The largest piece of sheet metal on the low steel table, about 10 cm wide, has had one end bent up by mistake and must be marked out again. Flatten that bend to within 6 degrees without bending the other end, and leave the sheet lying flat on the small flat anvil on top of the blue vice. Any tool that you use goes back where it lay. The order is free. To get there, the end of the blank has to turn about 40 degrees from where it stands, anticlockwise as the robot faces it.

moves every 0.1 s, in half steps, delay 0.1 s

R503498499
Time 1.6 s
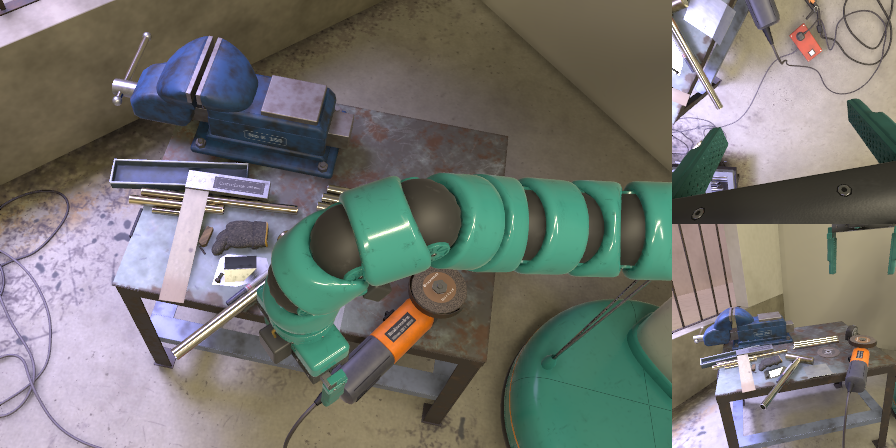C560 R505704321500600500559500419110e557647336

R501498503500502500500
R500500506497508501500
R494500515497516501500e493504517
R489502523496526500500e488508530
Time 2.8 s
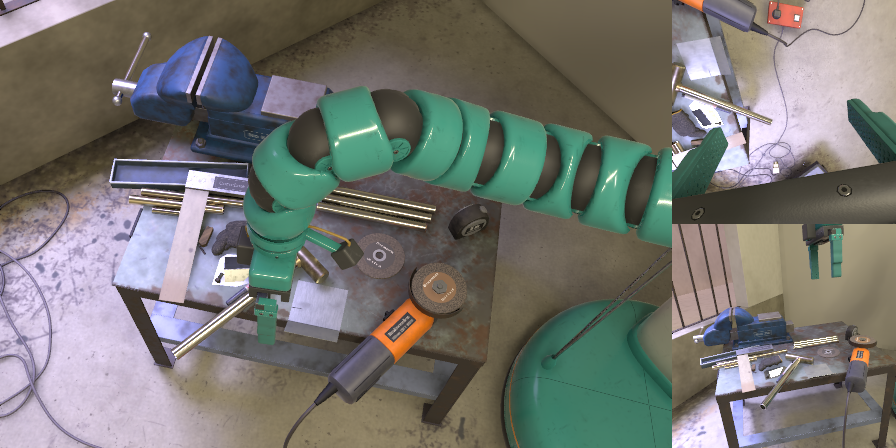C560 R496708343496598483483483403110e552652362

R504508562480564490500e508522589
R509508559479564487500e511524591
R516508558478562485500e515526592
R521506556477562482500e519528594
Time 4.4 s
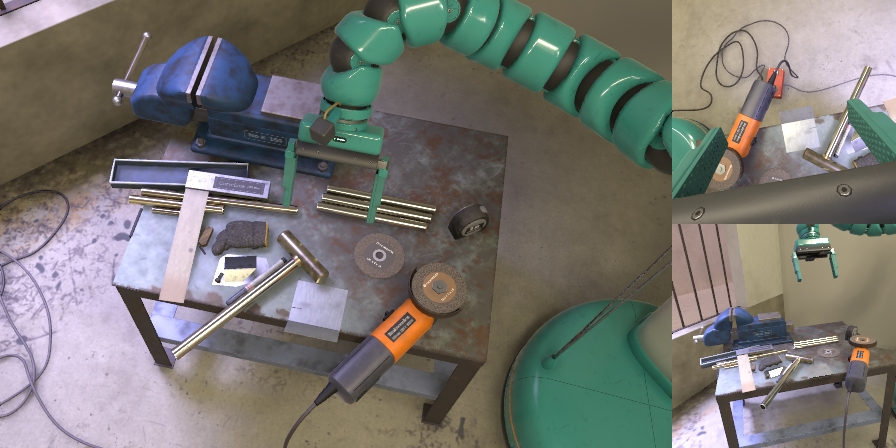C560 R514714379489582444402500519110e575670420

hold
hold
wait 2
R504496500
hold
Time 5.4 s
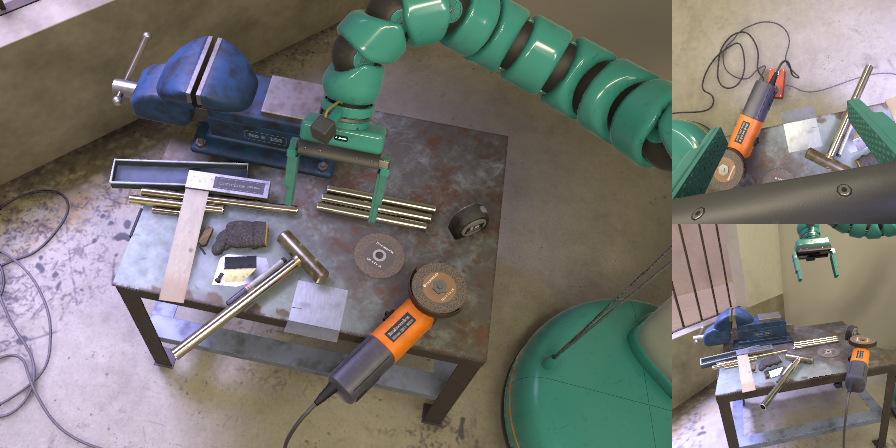C560 R514714379489582444402500520110e575672421

R503500499
R503506499e498508499
R503518499e498520499
R503528499e500532500
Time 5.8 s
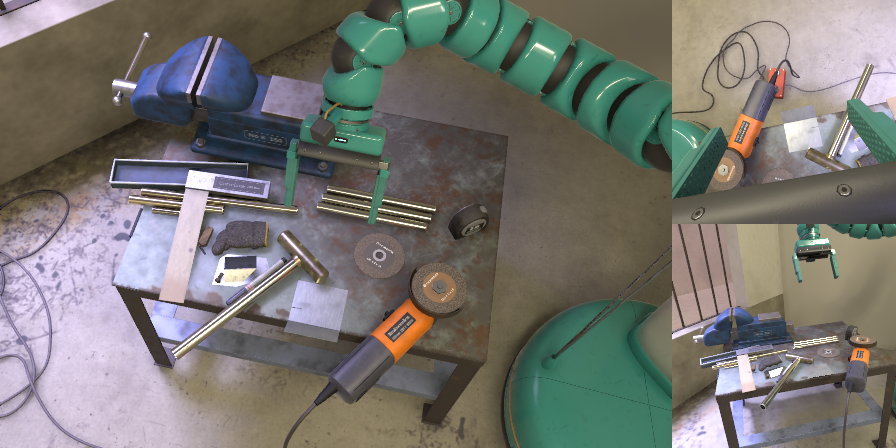C560 R514716379489582444402500520110e575674421

R502536501e500538500
R502542501e501544498
R503548499
Re501530498
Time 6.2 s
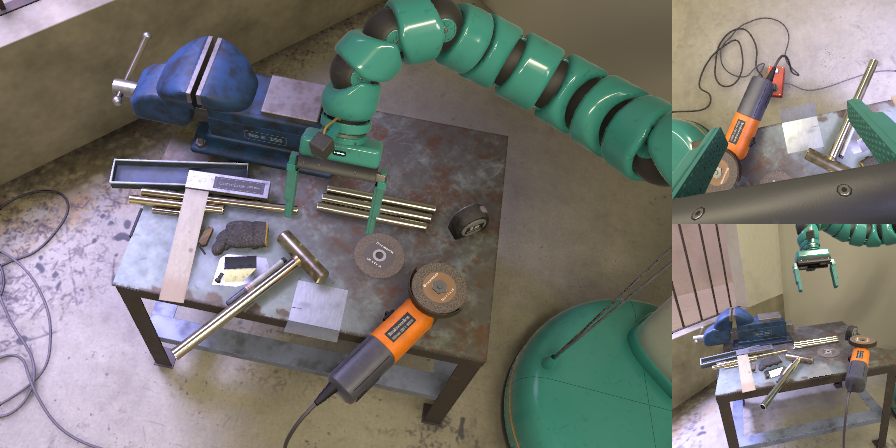C560 R514724379489582444402500520110e575680421

R503526499e500532500
R502538501e497544501
R502544501e500550500
R502544501e500550500
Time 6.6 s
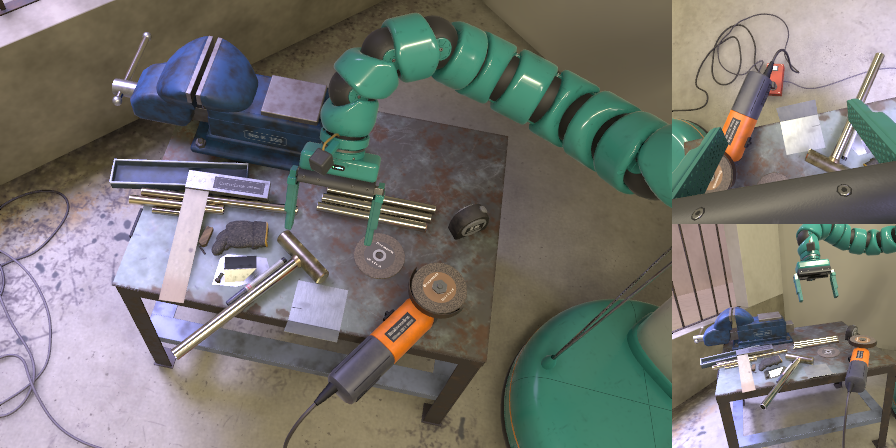C560 R514732379489582444402500520110e575688421

R502544501e499554504
R503528499
hold
hold
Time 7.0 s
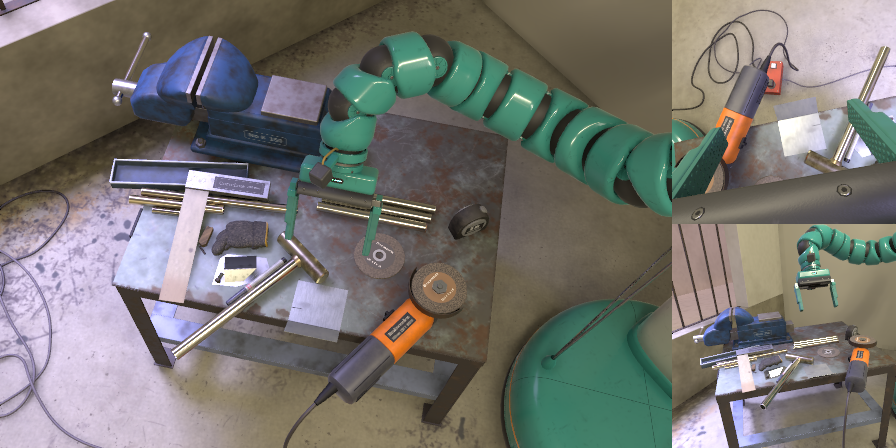C560 R514739378489582444402500520110e575698421

hold
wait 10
R503500499
R503508499
R502520501e498520499
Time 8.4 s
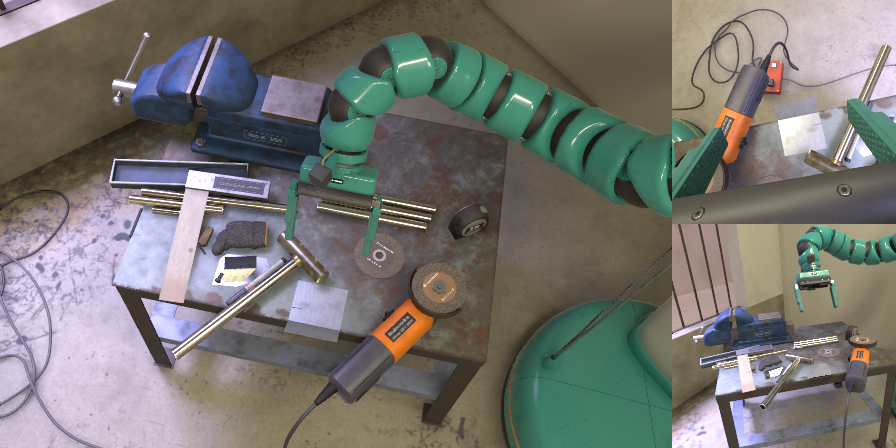C560 R514740379489582444402500520110e575698421

R502532501e497536501
R503542499e497548501
R503550499e501552498
R502554501e501554498
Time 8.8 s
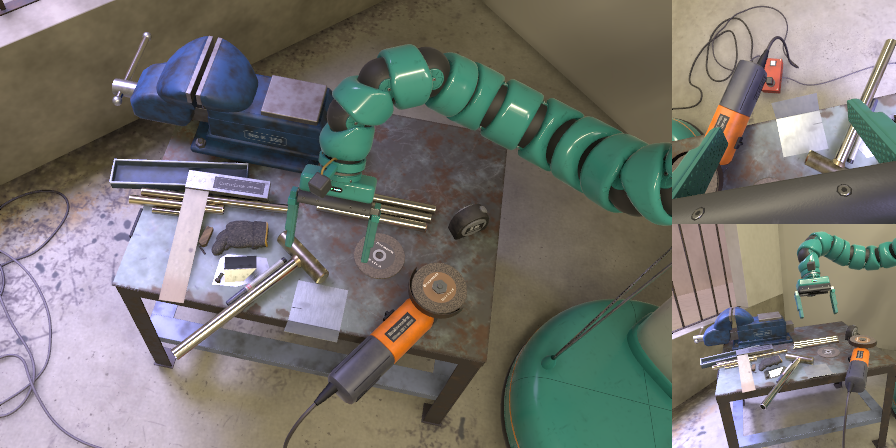C560 R514747379489582444402501520110e575704421

R502548501e498550499
R502544501e498548499
R501544498e499548497
R501546498e499550497
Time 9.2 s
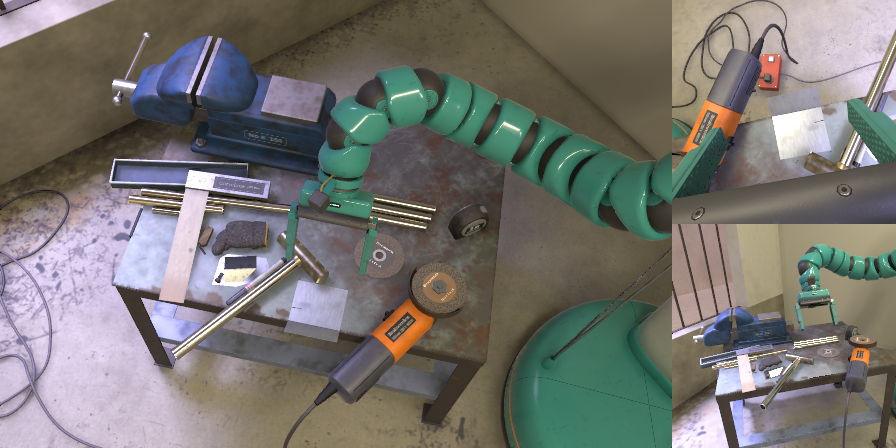C560 R514758379489582444402500520110e575715421

R503544499e498546499
R502542501e500546500
R502544501e498548499
R502544501e500548500
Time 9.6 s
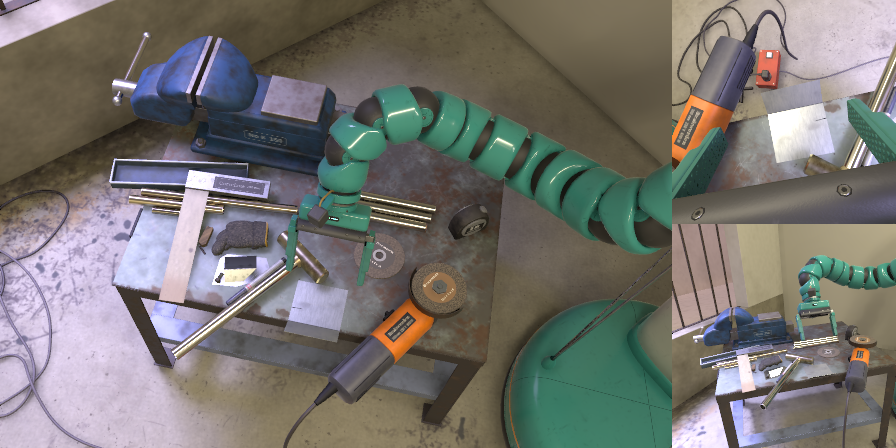C560 R514768379489582444402500520110e575725421

R503546499e500550500
R503540499e498546499
R502530501e497538501
R500516500
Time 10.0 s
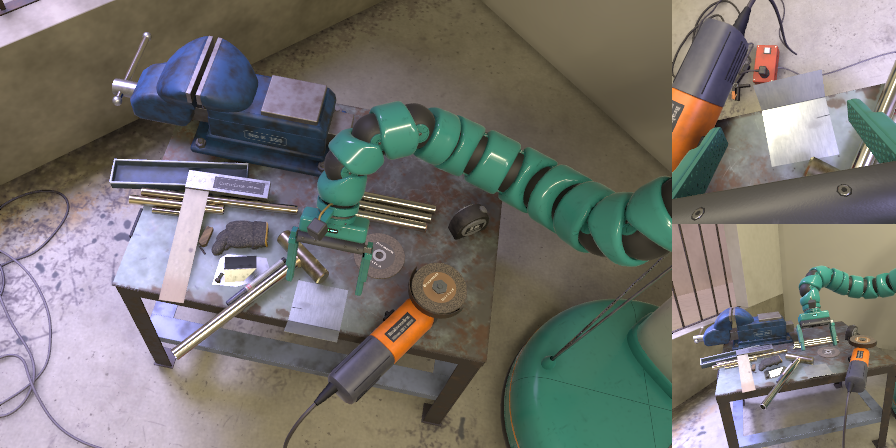C560 R514778379489582444402501520110e575736421

hold
hold
R503500499
hold
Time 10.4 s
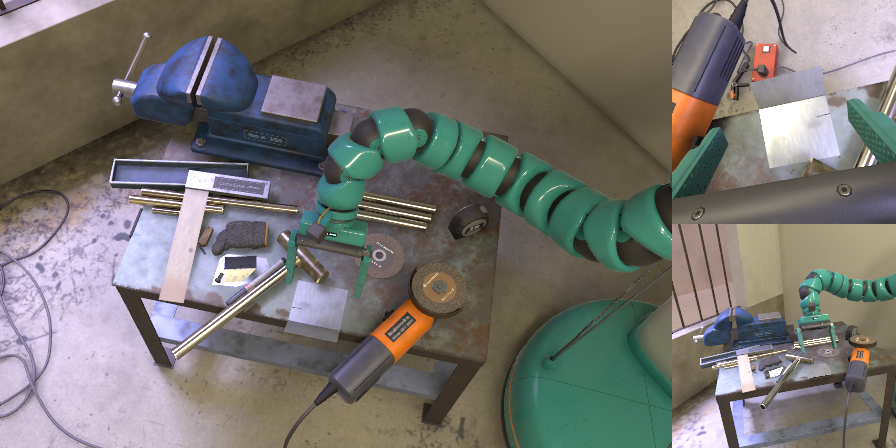C560 R514779379489582444402500520110e575737421

hold
R500506494
R495516485
R490530470
R488540461
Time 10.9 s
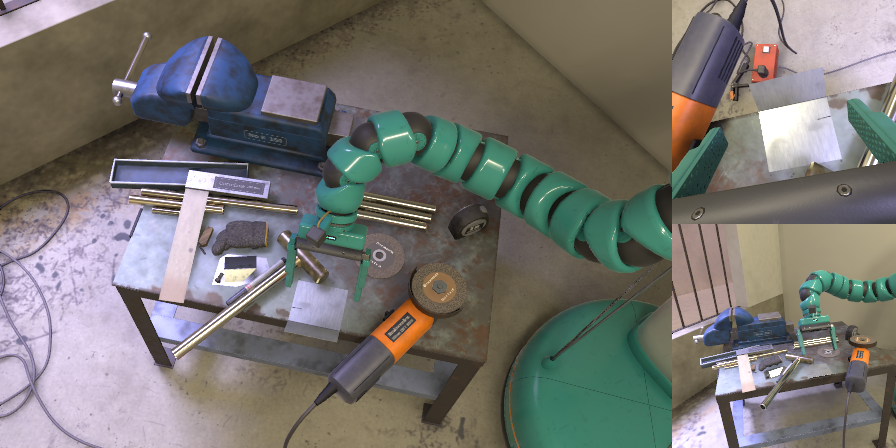C560 R513782377489582444402500520110e573739418

R488544459499500502500
R489540463
R492528476
R497516486
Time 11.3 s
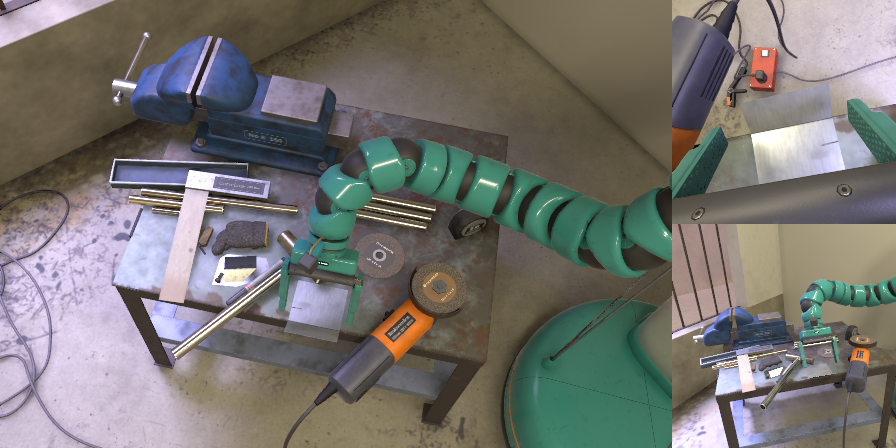C560 R510791368489582443402500520110e572744412

hold
hold
hold
R500504496
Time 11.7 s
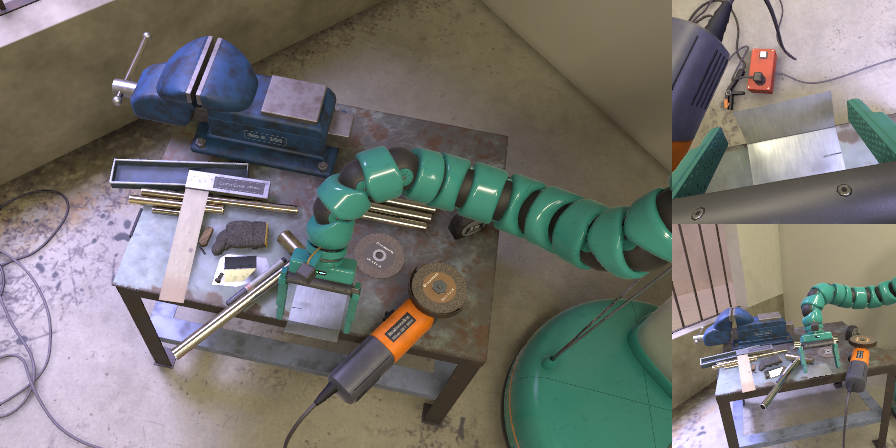C560 R510793368489582444402500520110e572745411

R499510491
R500518485500498500500
R497524481
R496520483
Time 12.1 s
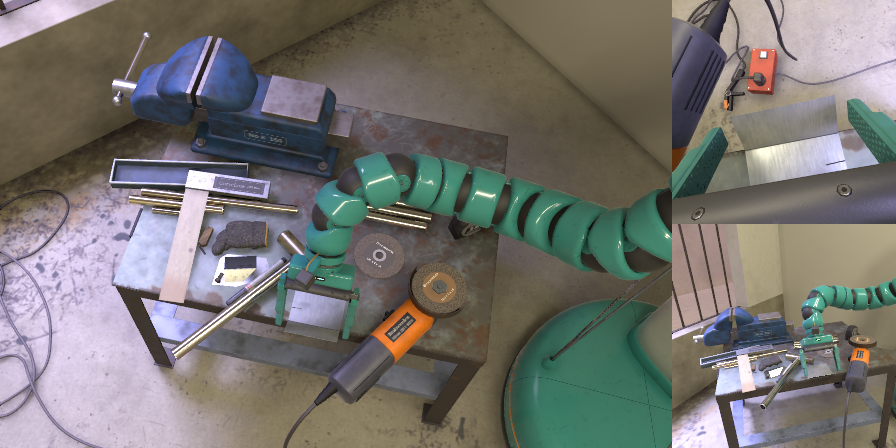C560 R509797365489582443402500519110e571747409

R498512488
R500504494
hold
hold
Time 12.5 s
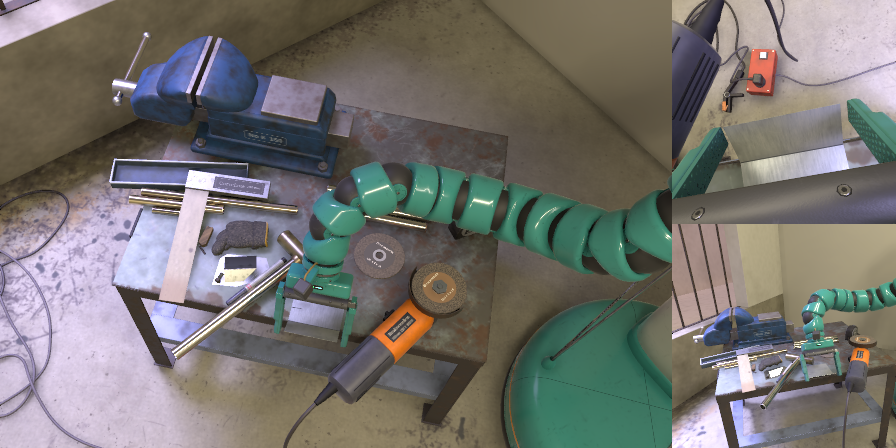C560 R509799363489582443402500519110e571748407

R502498501502500501460
R502498501500500500460
R501498498500500500460
R500498500500500500460
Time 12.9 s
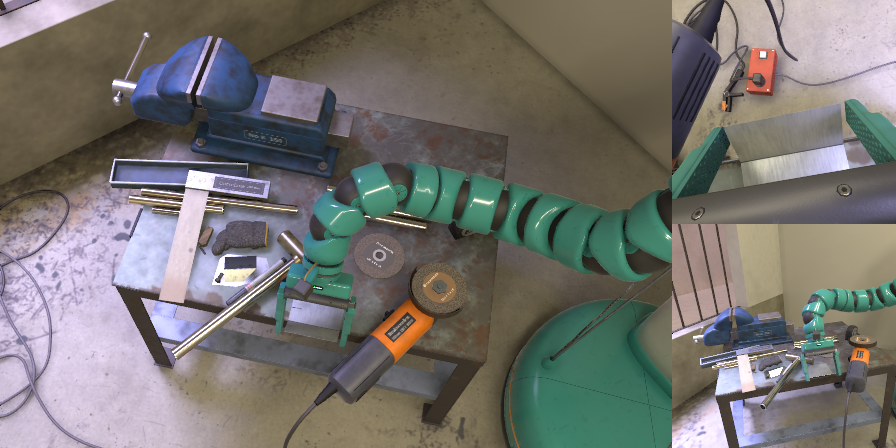C560 R509799363489582444402500519096e571748407

R500498500500500500490
R502498501500500500490
R502498501500500500490
hold
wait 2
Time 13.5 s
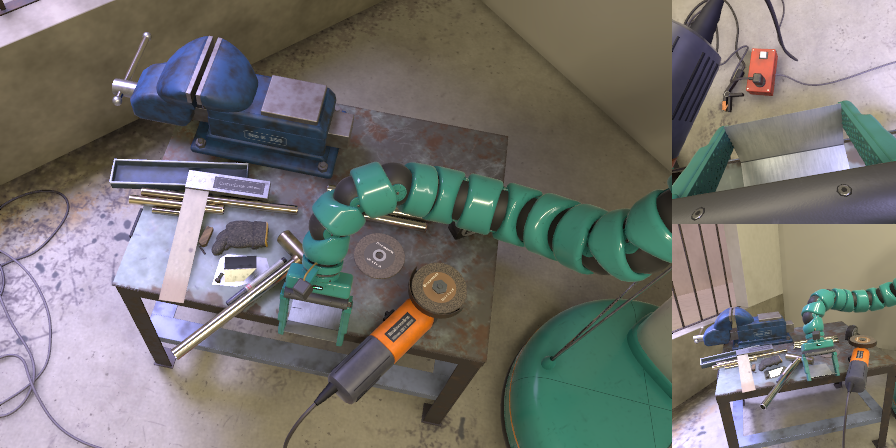C560 R509799363489582444402500519095e571748407

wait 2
R501498496
R501496492
R499490487
R498482484
R498464484
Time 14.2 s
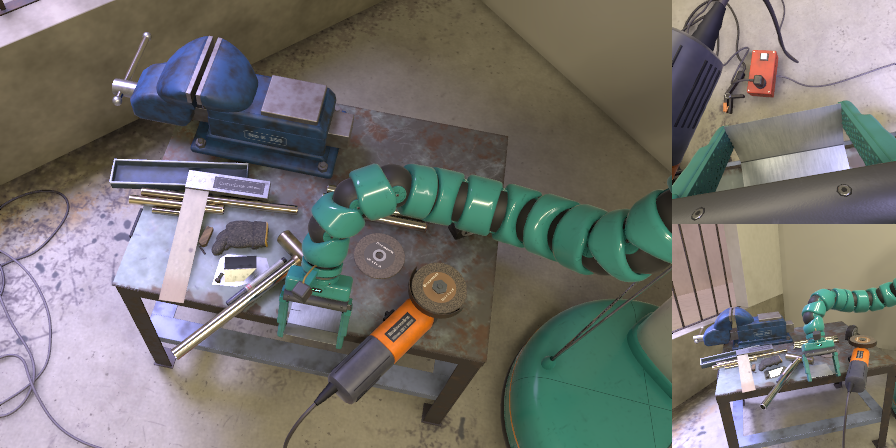C560 R509798362490582444402501519095e570748406

R498448488
R498432499499502502500
R499424513500504500500
R498426533500510500500
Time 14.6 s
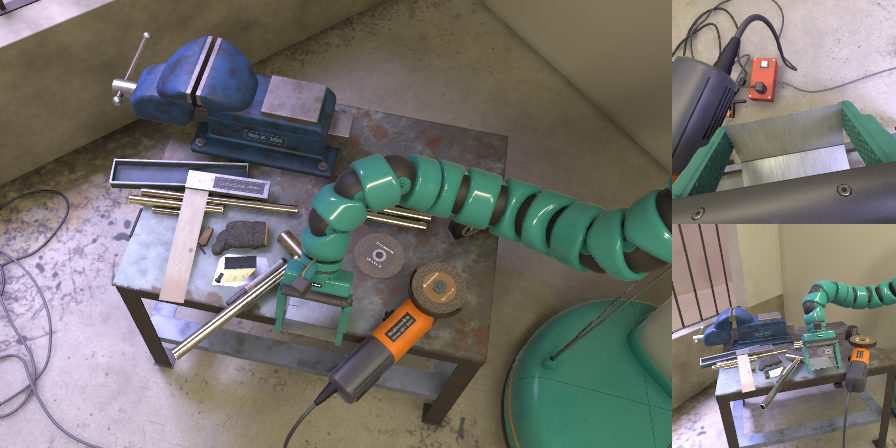C560 R508784361488582444402499521095e569741409

R491432555498514499500
R487442577498520499500
R484448588500526500500
R484450595500528500500
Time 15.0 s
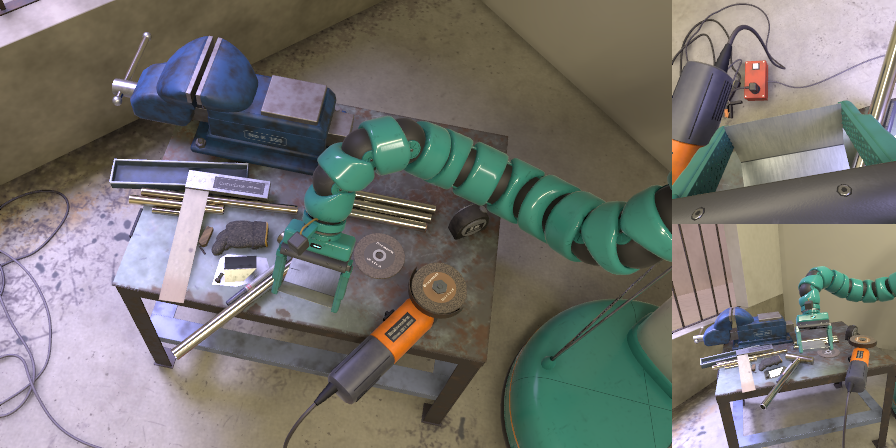C560 R506773373482582446405500532095e570735415

R483448597500528500500
R484448595500526500500
R486450596502526501500e507470542
R485452597502528501500e504470538
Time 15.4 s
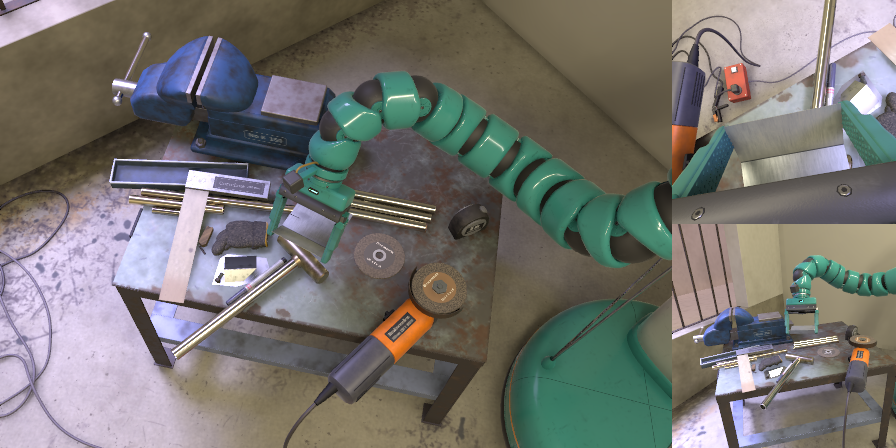C560 R502762396470582451415500552095e573726428

R483452597500526500500e502468533
R484460599500522500500
R486474602502518501500
R483486603502512501500
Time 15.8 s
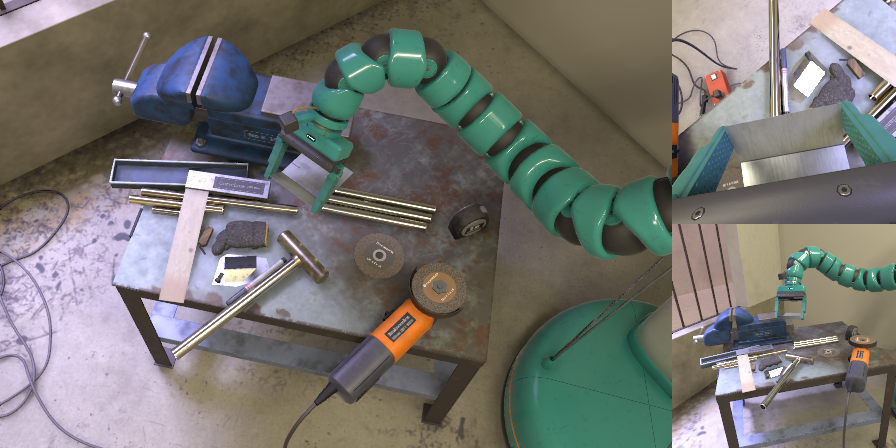C560 R498754417463582456424500565095e573719434

R485498604502508501500
R486508602
R487514603
R487514603
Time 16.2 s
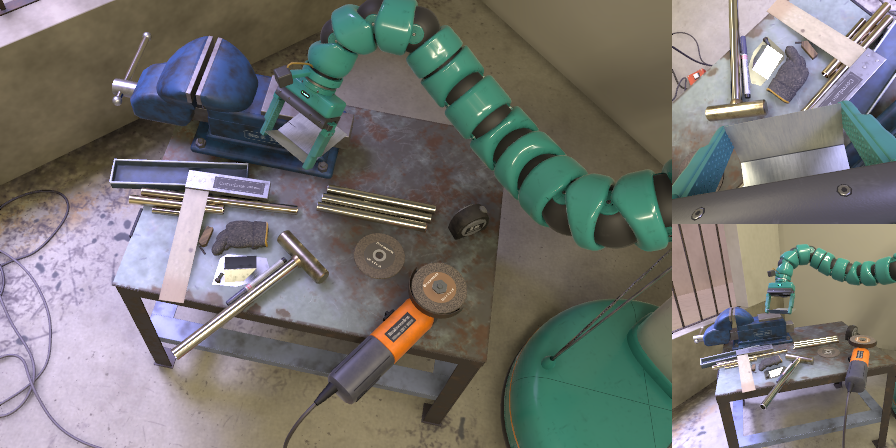C560 R495755439461582457427501568095e566713439

R488514596
R491516578
R495516556
R498512533
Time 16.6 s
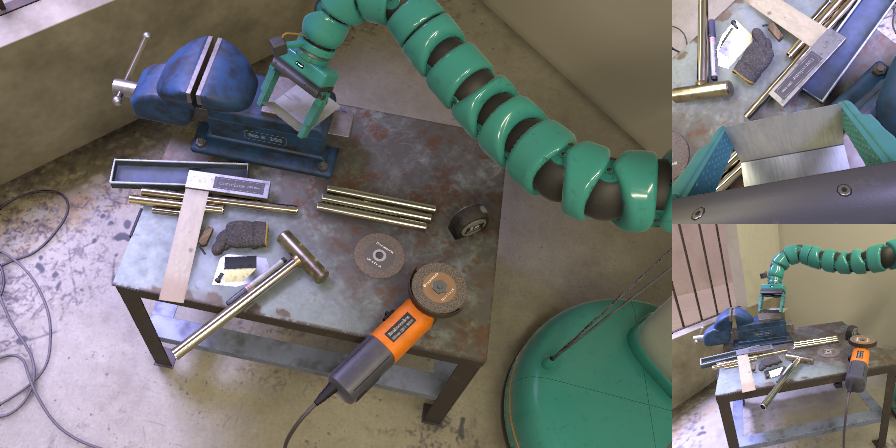C560 R492759456461582457427500568095e559704447

R501510513502500501500
hold
hold
hold
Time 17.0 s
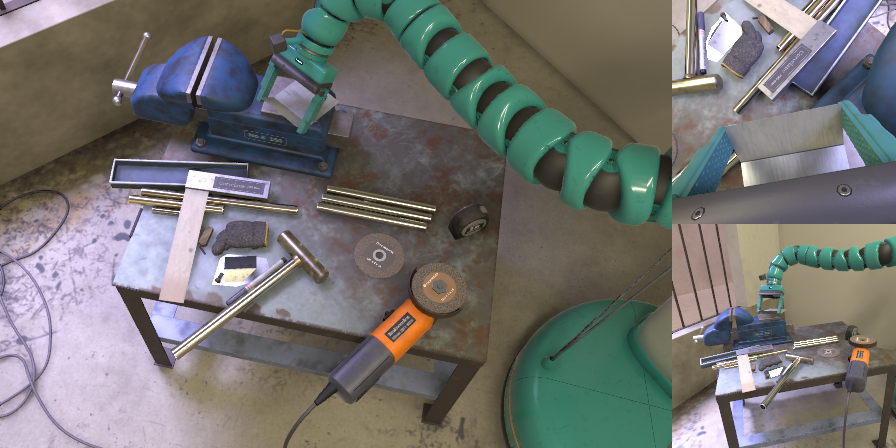C560 R492760457461582458427500568095e559704448

hold
hold
hold
R501496498
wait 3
R501500498
R501502498
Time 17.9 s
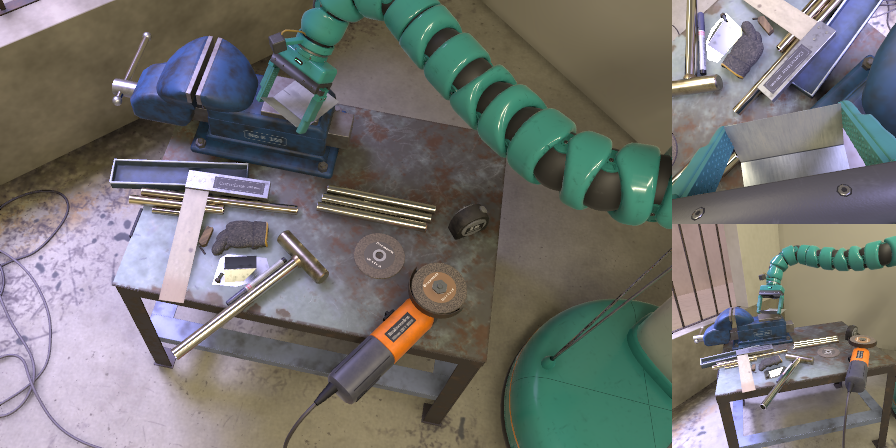C560 R492760457461582458427500568095e559704448

R503506499
R504510501
R502514501
R503514499
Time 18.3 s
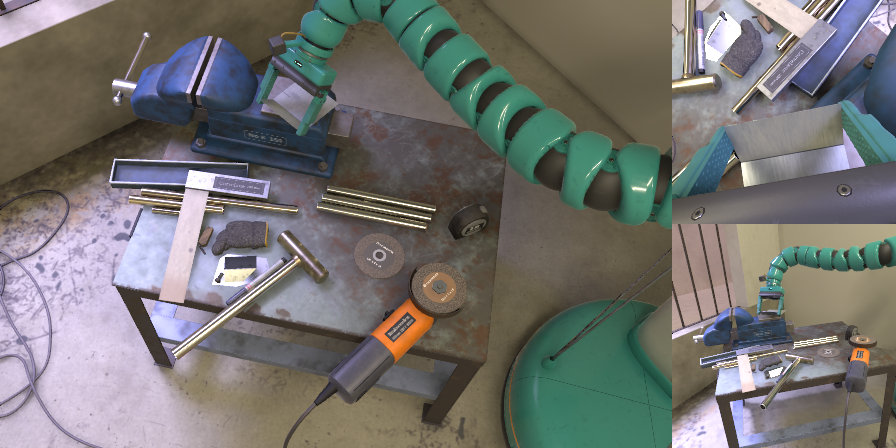C560 R492762457461582458426500568095e558705448

R503514499500500500500
R504512500
R504506501
R504502501
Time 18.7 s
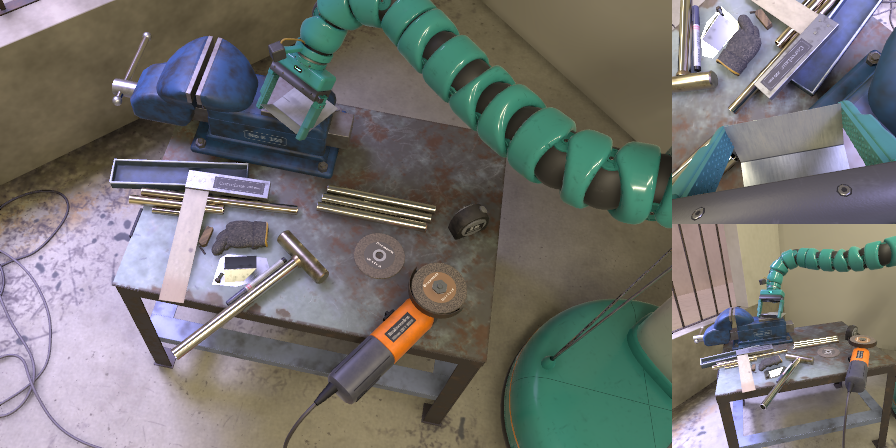C560 R492766457461582458426500568095e558706448

R503500499
hold
hold
R503498499500500500500
